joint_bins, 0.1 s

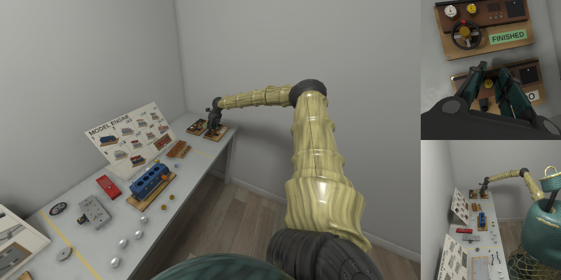R joints 119 54 39 81 -74 -47 -163, 898 -543 55, 37 1 -93, 2 -100 0, 28. Torso joints 560. Base. Camera 124 -48 623, 68 -43 -60, -53 -85 0

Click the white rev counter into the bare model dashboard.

129 128 128 128 128 127 128 64 128 128 128 128
